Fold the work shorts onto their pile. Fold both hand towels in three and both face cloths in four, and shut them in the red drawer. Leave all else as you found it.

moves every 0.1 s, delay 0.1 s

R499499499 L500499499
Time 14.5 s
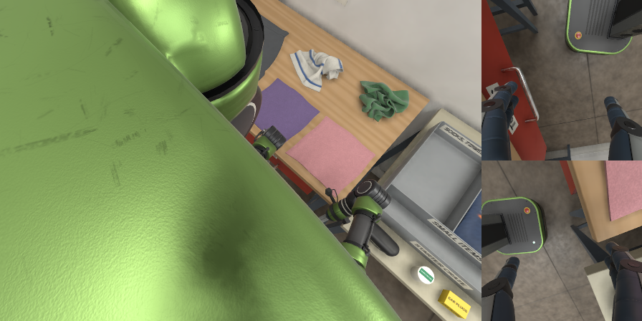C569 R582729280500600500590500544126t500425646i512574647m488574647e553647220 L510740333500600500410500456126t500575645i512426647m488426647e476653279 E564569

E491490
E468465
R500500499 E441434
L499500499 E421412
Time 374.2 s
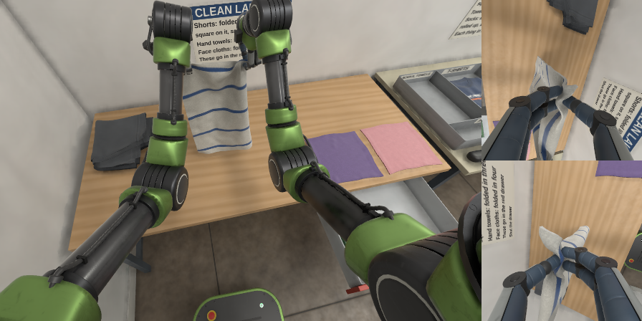C555 R503605417494594534545533417000t500491643i512508644m488508644e532619327 L454604409494594534470466589000t500507645i512492646m488491646e455615313 E490555

B543452509
B541455508
B538458507
B534462506
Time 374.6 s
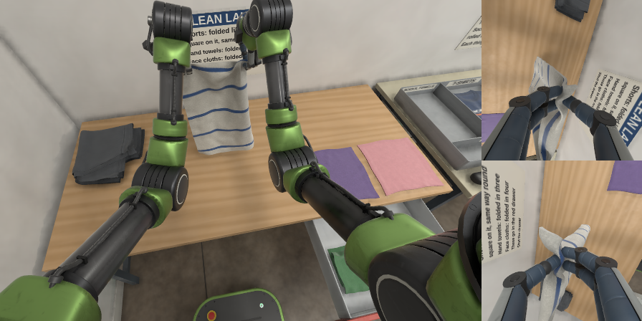C555 R503605417494594534545533417000t500491643i512508644m488508644e531619327 L454604408494594534470466589000t500507645i512492646m488491646e455615312 E490555

B529467506
B525472505
B519477504
B514484503
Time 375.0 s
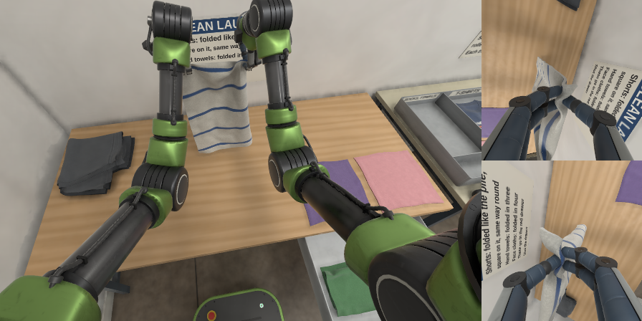C555 R502605417494594534545533417000t500491643i512508644m488508644e530619325 L454604408494594534470466589000t500507645i512492646m488491646e453615310 E490555

L498498496 B509490502
hold
hold
hold
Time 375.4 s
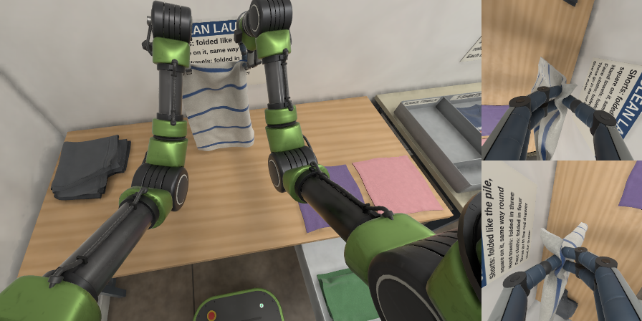C555 R502605417494594534545533417000t500491643i512508644m488508644e529619324 L454604408494594534470466589000t500507645i512492646m488491646e453615309 E490555

hold
hold
hold
hold
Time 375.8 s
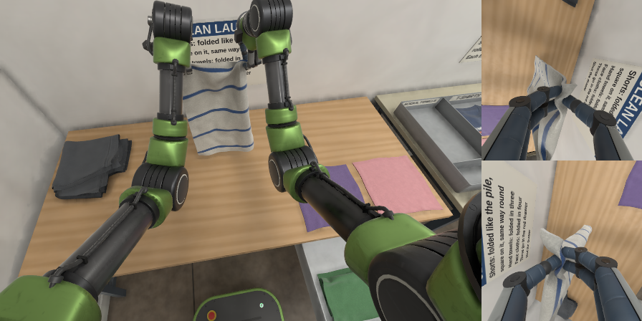C555 R503605418494594534545533417000t500491643i512508644m488508644e530619325 L454604409494594534470466589000t500507645i512492646m488491646e454615310 E490555

hold
hold
hold
hold
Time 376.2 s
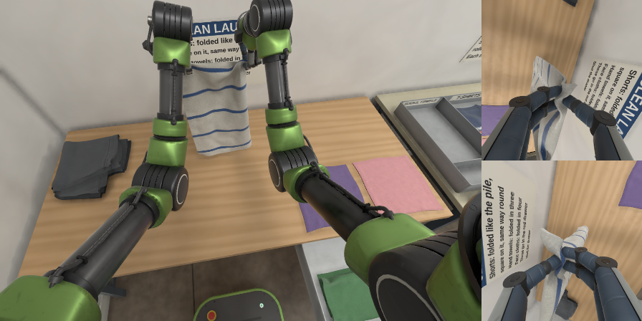C555 R503605417494594534545533417000t500491643i512508644m488508644e530619325 L454604409494594534470466589000t500507645i512492646m488491646e453615310 E490555

hold
hold
hold
hold
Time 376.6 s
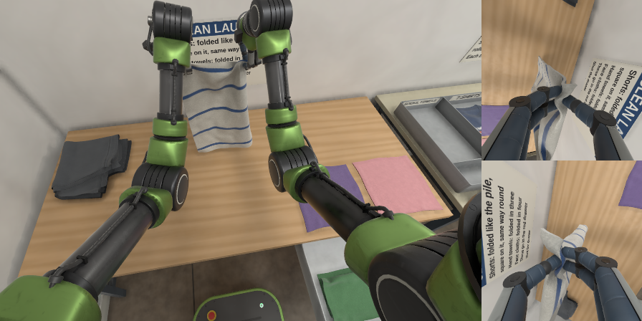C555 R503605417494594534545533417000t500491643i512508644m488508644e530619325 L454604409494594534470466589000t500507645i512492646m488491646e453615310 E490555

hold
R504499507502500501500 L503500507502500500500
R508500516503501501500 L506501516503500501500
R511501523504501501500 L509502523504501501500
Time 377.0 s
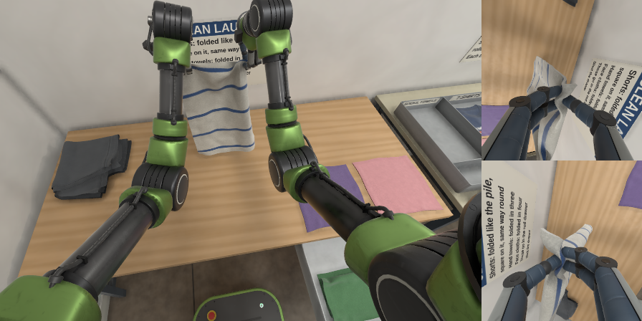C555 R503605419494594535545534417000t500491643i512508644m488508644e531619325 L455604410494594534470465589000t500507645i512492646m488491646e454614311 E490555

R512502526505502501500 L510502526505501501500
R512502526505502502500 L510502526505501501500
R512501526505502502500 L509502525506500501500
R511501525505501502500 L509501525506500501500
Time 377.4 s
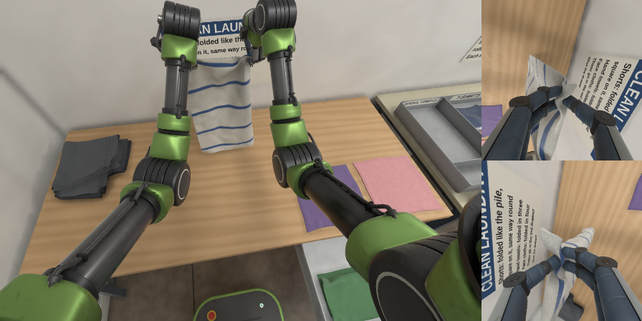C555 R507606428493592539542538418000t500491643i512508644m488508644e533617327 L458605419493592539471461587000t500507645i512492646m488491646e455611312 E490555

R512501525505501501500 L509501525506501501500
R512502525506501501500 L509501525505501501500
R511501526506502502500 L509501525505501501500
R511501526505502502500 L509502525505500501500i500518491
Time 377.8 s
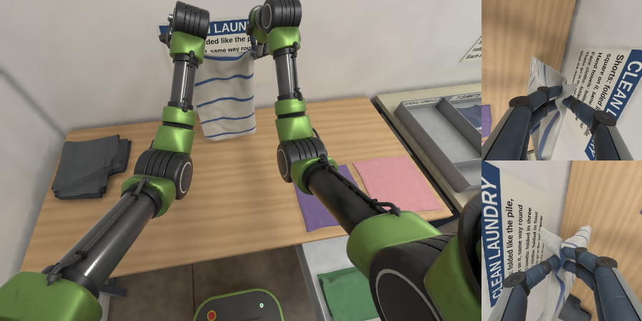C555 R511606437492589544541543420000t500491643i512507643m488508644e536614329 L461606428492589544472456585000t500507645i512492646m488491646e457606315 E490555

R512501526505502502500 L509502525506501501500
R512501525505501501500 L509502525506501501500
R511501525506501501500 L509502525506501501500
R511500525506502502500 L509501525505500501500
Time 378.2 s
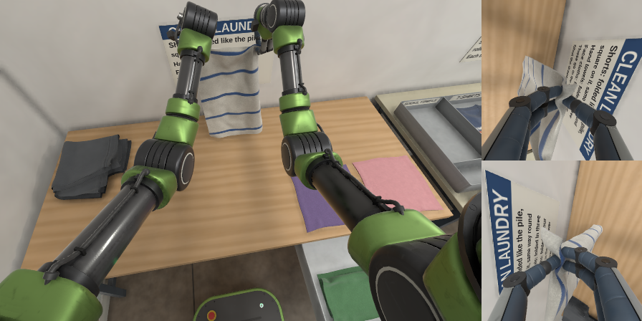C555 R515607446491587549538548421000t500491643i512507643m488508644e538611331 L464607438491587549473450583000t500507645i512492646m488491646e459600317 E490555

R511501524505502502500 L508501524505500500500
R508500517 L505500516504500500500
hold
hold
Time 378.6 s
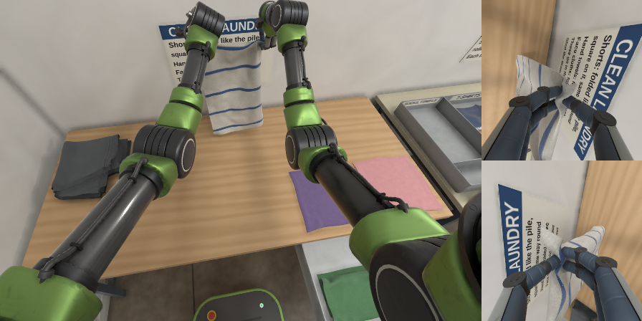C555 R518608454491584553536553423000t500491643i512507643m488508644e540608333 L467608445491584553473447580000t500507645i512492646m488491646e460593319 E490555

L498498498
hold
hold
hold
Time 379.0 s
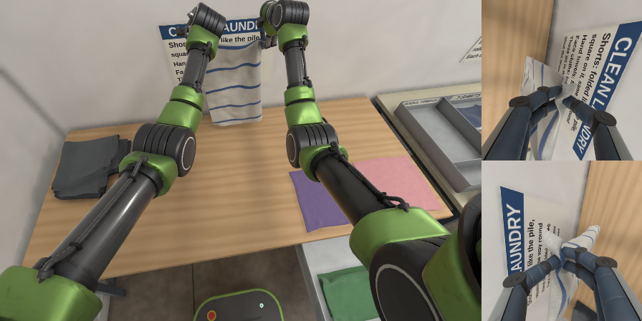C555 R518607455491584553536553423000t500491643i512507643m488508644e540608334 L467608446491584554473446580000t500507645i512492646m488491646e460593319 E490555

hold
hold
hold
hold
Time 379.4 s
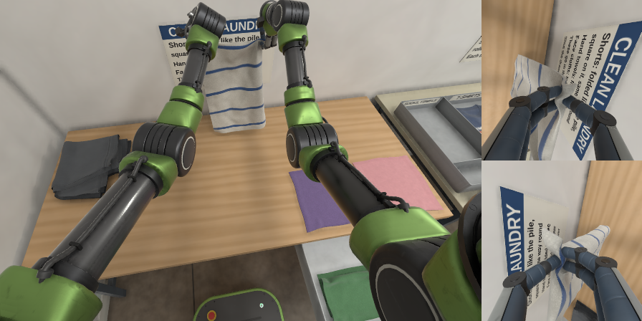C555 R518608455491584553536553423000t500491643i512507643m488508644e540608333 L467608446491584554473446580000t500507645i512492646m488491646e460593319 E490555

hold
hold
hold
hold
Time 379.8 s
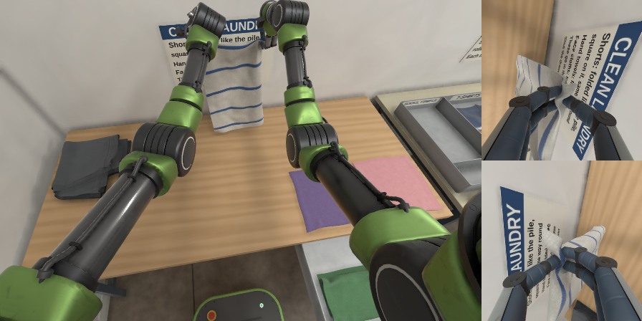C555 R518608455491584553536553423000t500491643i512507643m488508644e540608333 L467608446491584554473446580000t500507645i512492646m488491646e460593319 E490555

hold
hold
hold
hold
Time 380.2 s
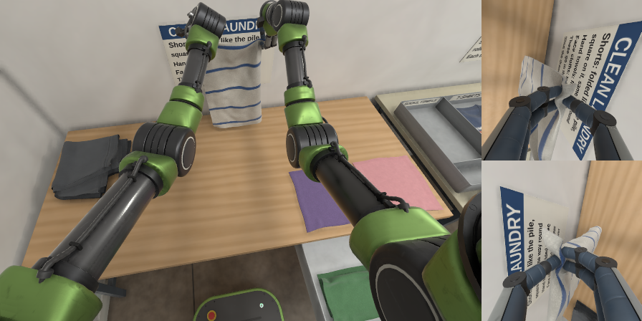C555 R518608455491584553536553423000t500491643i512507643m488508644e540608333 L467608446491584554473446580000t500507645i512492646m488491646e460593319 E490555

hold
hold
hold
hold
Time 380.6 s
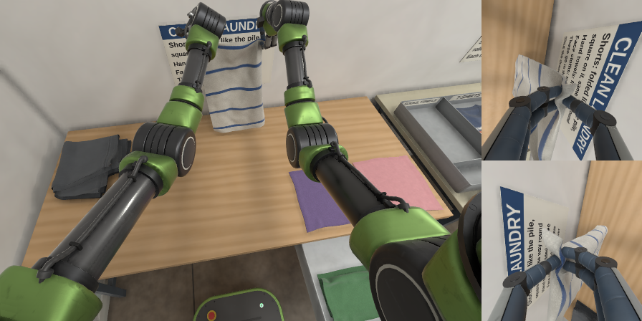C555 R518608455491584553536553423000t500491643i512507643m488508644e540608333 L467608446491584554473446580000t500507645i512492646m488491646e460593319 E490555

hold
hold
hold
hold
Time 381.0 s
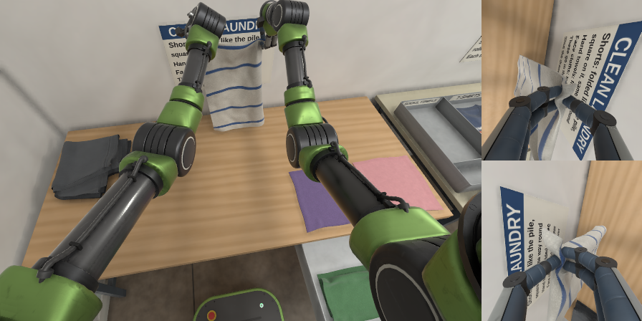C555 R518608455491584553536553423000t500491643i512507643m488508644e540608333 L467608446491584554473446580000t500507645i512492646m488491646e460593319 E490555

hold
hold
hold
hold
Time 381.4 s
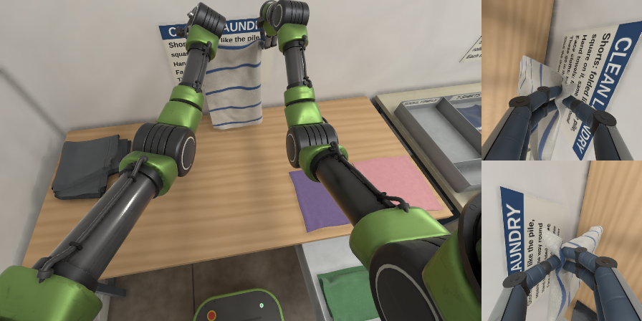C555 R518608455491584553536553423000t500491643i512507643m488508644e540608333 L467608446491584554473446580000t500507645i512492646m488491646e460593319 E490555

hold
hold
hold
hold
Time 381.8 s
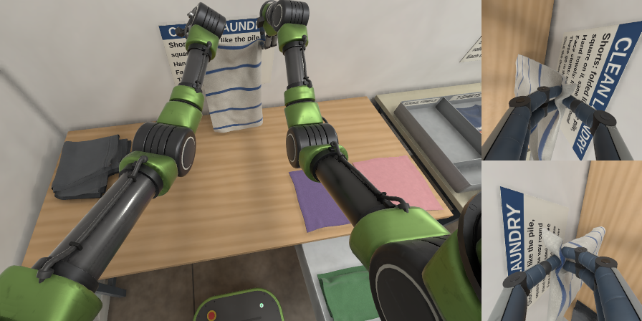C555 R518608455491584553536553423000t500491643i512507643m488508644e540608333 L467608446491584554473446580000t500507645i512492646m488491646e460593319 E490555

hold
hold
hold
hold
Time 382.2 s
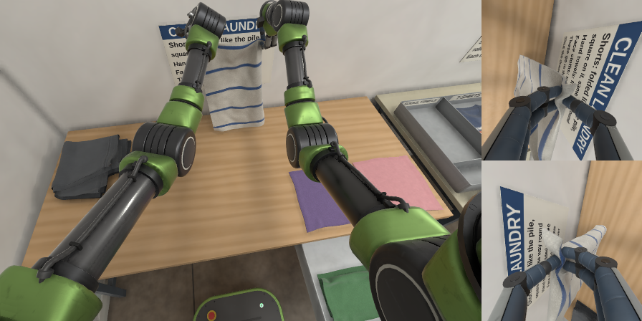C555 R518608455491584553536553423000t500491643i512507643m488508644e540608333 L467608446491584554473446580000t500507645i512492646m488491646e460593319 E490555

hold
hold
hold
hold
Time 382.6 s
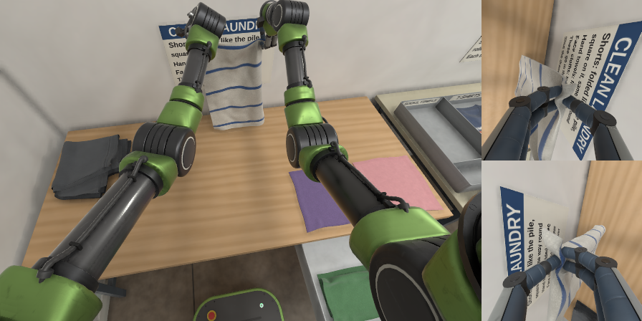C555 R518608455491584553536553423000t500491643i512507643m488508644e540608333 L467608446491584554473446580000t500507645i512492646m488491646e460593319 E490555

hold
hold
hold
hold
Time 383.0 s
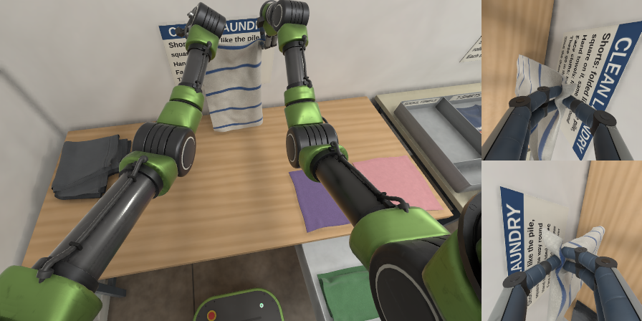C555 R518608455491584553536553423000t500491643i512507643m488508644e540608333 L467608446491584554473446580000t500507645i512492646m488491646e460593319 E490555

hold
hold
hold
hold
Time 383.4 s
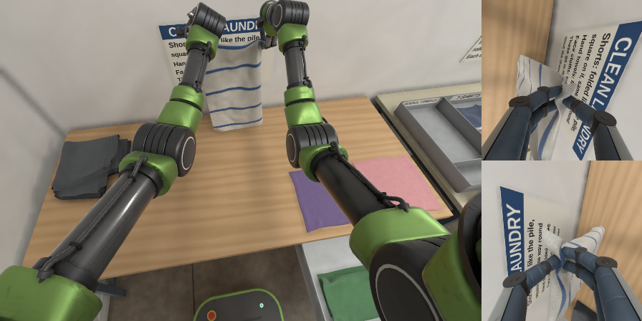C555 R518608455491584553536553423000t500491643i512507643m488508644e540608333 L467608446491584554473446580000t500507645i512492646m488491646e460593319 E490555

hold
hold
hold
hold
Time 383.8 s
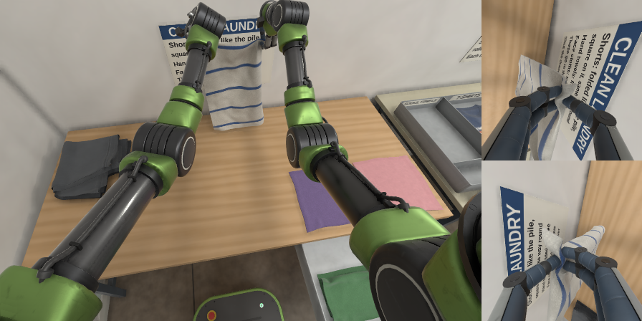C555 R518608455491584553536553423000t500491643i512507643m488508644e540608333 L467608446491584554473446580000t500507645i512492646m488491646e460593319 E490555

hold
hold
hold
hold
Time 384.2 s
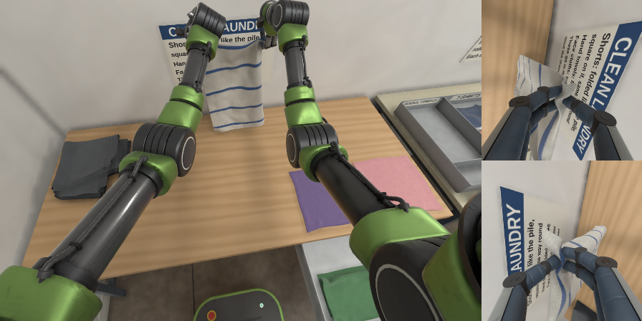C555 R518608455491584553536553423000t500491643i512507643m488508644e540608333 L467608446491584554473446580000t500507645i512492646m488491646e460593319 E490555

hold
hold
hold
hold
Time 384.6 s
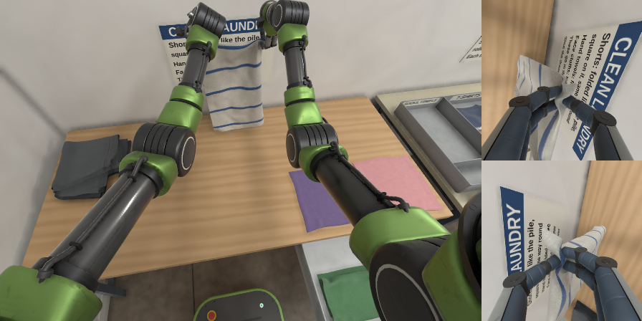C555 R518608455491584553536553423000t500491643i512507643m488508644e540608333 L467608446491584554473446580000t500507645i512492646m488491646e460593319 E490555

hold
hold
hold
hold
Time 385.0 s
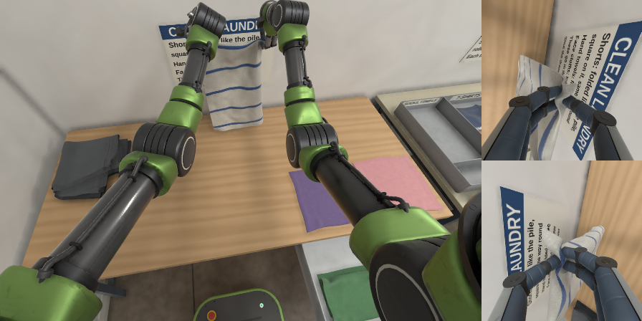C555 R518608455491584553536553423000t500491643i512507643m488508644e540608333 L467608446491584554473446580000t500507645i512492646m488491646e460593319 E490555

R502510490500504503500 L501509488500501501500
R505521481500507505500 L504520476500502502500
R508531463499506505500 L507530457499501502500
R510532446498502502500 L509533440498499501500
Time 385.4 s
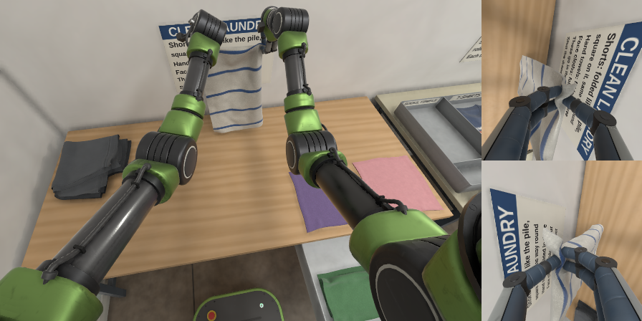C555 R520613449490584554530554421000t500491643i512507643m488508644e540616329 L468613440490584554475446580000t500507645i512492646m488491646e460604315 E490555

R513534426496499500500 L512534420496498500500
R515534411495498499500 L515534405495497499500
R516535401494498499500 L516535396494498499500
R516537396493499499500 L517538393494499499500
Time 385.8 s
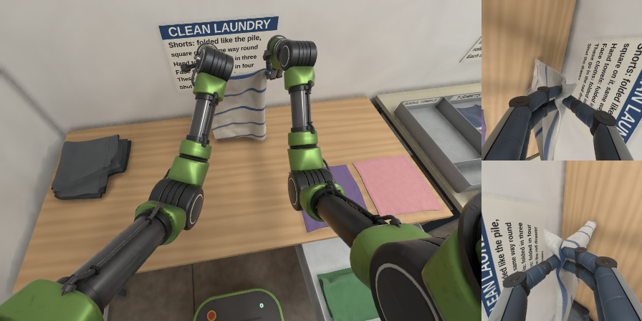C555 R525625423489586550531551419000t500491643i512507643m488508644e544636311 L473625412489586550473449582000t500507645i512492646m488491646e462628297 E490555

R516543397492500498500 L516543396492499499500
R516549400491500498500 L515549400491499499500
R515557405490500498500 L514557405490499498500
R515563409490500498500 L514563409490500498500
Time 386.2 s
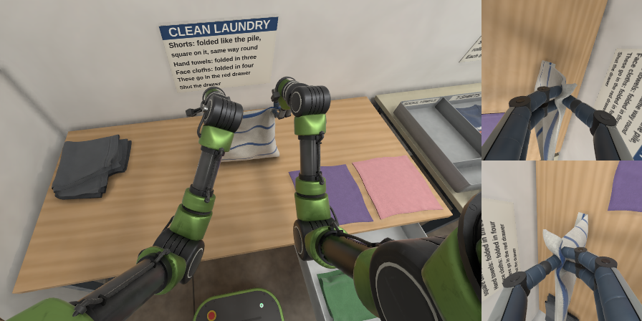C555 R530641391491590543532543416000t500492642i512507643m488508644e547652284 L479641379491590543472457586000t500507645i512492646m488491646e460646274 E490555

R514569412489500497500 L513569412489500498500
R514573415488500497500 L513574415488500498500
R513576419487500497500 L512577419487500497500
R512579423486500497500 L511580423485500497500
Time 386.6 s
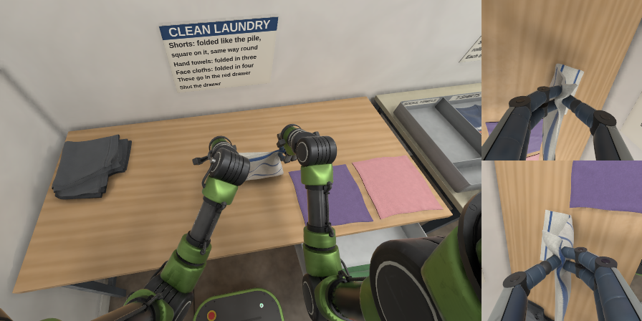C555 R535665363494595531532531411000t500492642i512507644m488508644e550658253 L483665351493595531471468590000t500507645i512492646m488491646e452655251 E490555

R511580428485500497500 L510580428485500497500
R511580433485500497500 L510581433484500497500
R511577438486500497500 L510578437485500497500
R510573442487500497500 L509575441486499497500
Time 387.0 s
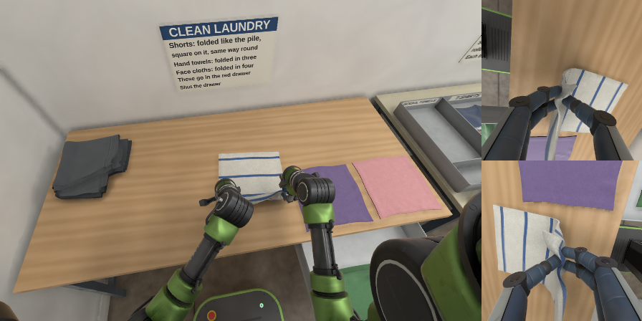C555 R539692340497599515533515407000t500492642i512508644m488508644e551655230 L487691328496599515471485594000t500507645i512492646m488491646e443658236 E490555

R509567447488500497500 L508569447488499497500
R508560453490500497500 L507563453490500497500
R506551461493500498500 L506553461492500498500
R505542468495500499500 L504543468
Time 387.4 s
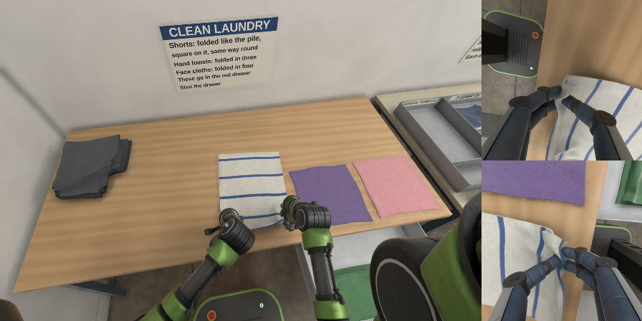C555 R542713323500600503534503406000t500492642i512508644m488508644e552652219 L490712312499600503470497595000t500507644i512492646m488491646e438658229 E490555

R504530476 L503532475497500499500
R503520482 L503522482
R502510490 L502512489
hold
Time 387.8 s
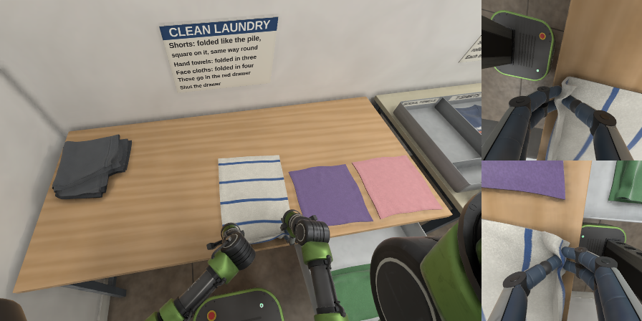C555 R543721317500600500534500406000t500492642i512508644m488508644e551650215 L491721305500600501470499595000t500507644i512492646m488491646e435657227 E490555

L500502498
hold
hold
hold
Rt500513493i500491496m500490495 Lt500482489i500514493m500516493
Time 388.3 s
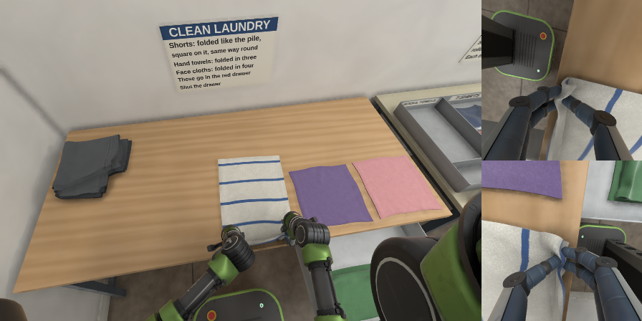C555 R543722316500600500534500406000t500492642i512508644m488508644e551650215 L491722305500600500470500595000t500507644i512492646m488491646e435657227 E490555

Rt500497500i500506501m500505500 L500499499t500501497i500497498m500499498
R500499499t500477503i500523503m500522502 L500498499t500523501i500479501m500479501
R500498499t500471503i500528502m500528502 Lt500526502i500474501m500474501
Rt500474502i500523501m500523501 L500498500t500528502i500475501m500475501
R500498500t500488500i500512500m500512500 L500498500t500515501i500486500m500487500
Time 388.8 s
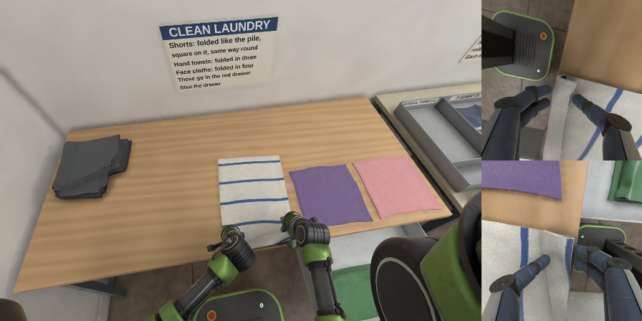C555 R543721316500600500534500406050t500466645i512533647m488533646e551650215 L491721304500600500470500595047t500532646i512469647m488468647e435657227 E490555

R500498500t500496500i500504500 L500498500t500506500i500494500
R500498500 L500498500m500499500
R500498500 L500498499
R500498499 L500498499
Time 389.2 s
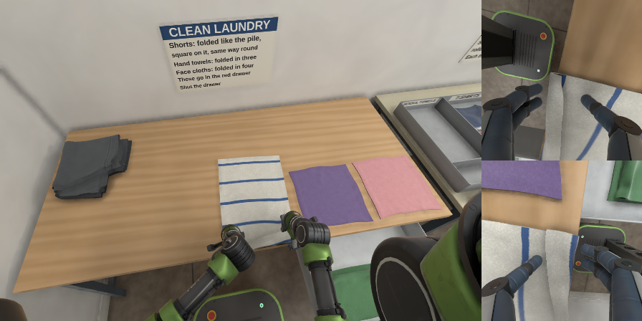C555 R543721317500600500534500406058t500462645i512537646m488537646e551650215 L491721305500600500470500595058t500538646i512463647m488463647e435657227 E490555

hold
hold
hold
hold
hold
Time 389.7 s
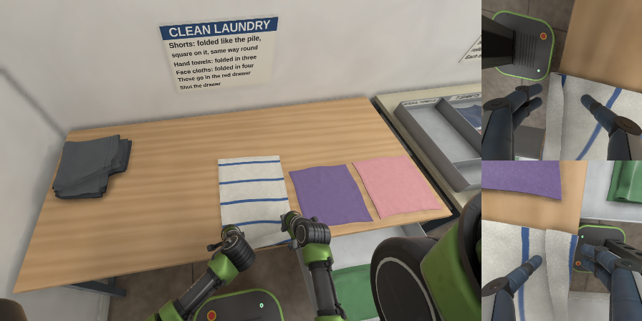C555 R543721316500600500534500406058t500462645i512537646m488537646e551650215 L491720304500600500470500595058t500538646i512463647m488463647e435657227 E490555

L500500500
L500500501
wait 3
R499501501 L499502499
R499504503 L499504499
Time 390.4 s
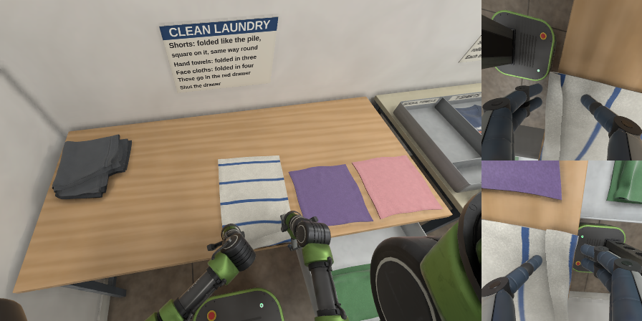C555 R543721316500600500534500406058t500462645i512537646m488537646e551650215 L491721305500600500470500595058t500538646i512463647m488463647e435657227 E490555

R499506504 L500506499
R499506504 L500506500
L500504500
hold
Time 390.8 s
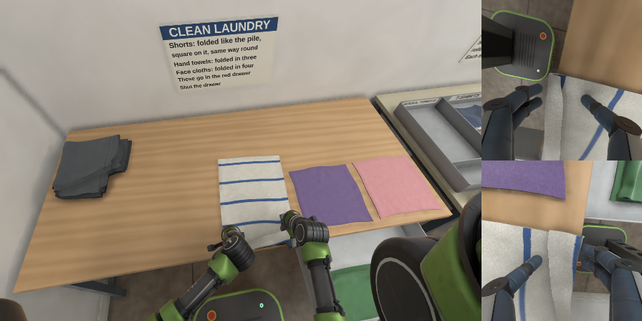C555 R543723318500600500534500406058t500462645i512537646m488537646e551651216 L491723305500600500470500595058t500538646i512463647m488463647e435657227 E490555

hold
hold
L500500499 B499500500
B497500500
B495500500
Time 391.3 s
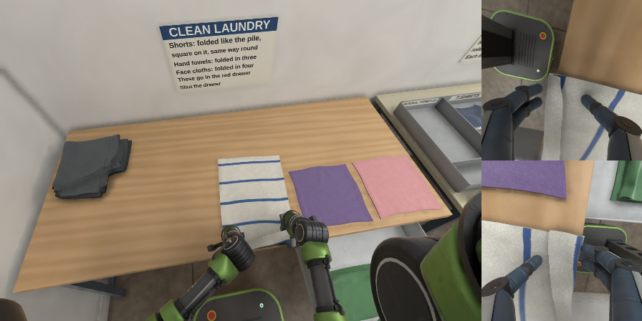C555 R543723318500600500534500406058t500462645i512537646m488537646e551651216 L491723305500600500470500595058t500538646i512463647m488463647e436657227 E490555

B494500500
hold
hold
B500500500
